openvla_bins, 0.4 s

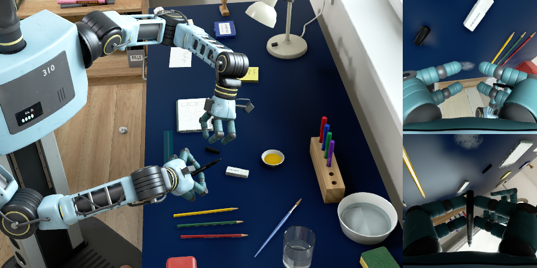R -13 101 1477, 48 -4 88, -42 -89 19, 7, tips 19 -11 109, 19 12 109, -19 12 109, -19 -12 109. L 33 27 1564, -21 94 27, 36 33 -87, 22, tips 19 19 109, 19 -19 109, -19 -19 109, -19 19 109. Camera 1150, -4 -75 -66

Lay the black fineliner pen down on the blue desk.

127 131 131 117 128 150 0 128 128 128 128 128 128 128 128 128 128 128 128 131 127 147 147 183 135 50 128 128 128 128 128 128 128 128 128 128 128 128
